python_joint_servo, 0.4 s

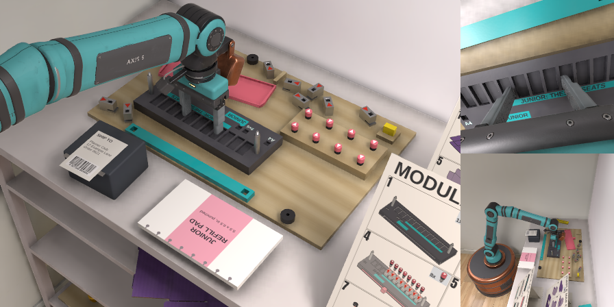R joints 7 14 93 0 73 -1, 783 -89 861, 0 0 -100, 11 99 0, 78. Camera -62 -721 1820, 59 39 -71, 55 -84 -1
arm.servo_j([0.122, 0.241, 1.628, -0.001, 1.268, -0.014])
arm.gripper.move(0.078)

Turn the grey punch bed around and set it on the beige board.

arm.servo_j([0.121, 0.243, 1.626, -0.002, 1.271, -0.028])
arm.gripper.move(0.088)
